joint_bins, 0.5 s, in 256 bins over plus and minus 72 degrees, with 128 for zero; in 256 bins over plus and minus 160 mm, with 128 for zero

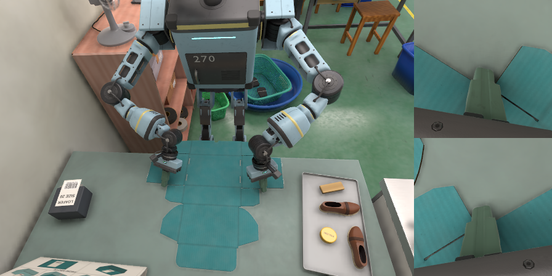R joints 76 35 -92 96 20 -74 98, 559 -207 356, 61 -21 -76, -34 -94 -2, 0. L joints 92 33 -106 87 55 -65 92, 558 211 355, 33 13 -93, 40 -92 1, 0. Torso joints 478. Base. Camera 1006 110 1280, -60 -13 -79, -10 99 -9

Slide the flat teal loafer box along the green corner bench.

130 128 130 129 133 125 125 35 130 129 129 129 131 127 122 1 128 128 128 128
